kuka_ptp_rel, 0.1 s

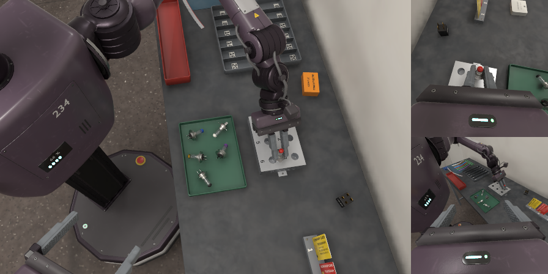R joints 46 73 -16 134 -58 48 -104, 323 -86 347, -13 88 -45, 99 16 2, 110. L joints 90 97 -109 120 -33 4 -108, 465 317 78, 53 -41 -74, -62 -79 0, 17. Torso joints 728. Camera 503 -32 892, -25 31 -92, 81 59 -2

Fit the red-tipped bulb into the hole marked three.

R: PTP_REL {A1 -0.06, A2 0.04, A3 0.05, A4 0.03, A5 0.04, A6 0.02, A7 0.01}
L: PTP_REL {A1 -0.05, A2 -1.01, A3 0.43, A4 -2.41, A5 -0.25, A6 1.44, A7 -0.46}
L: GRIP(13.3)
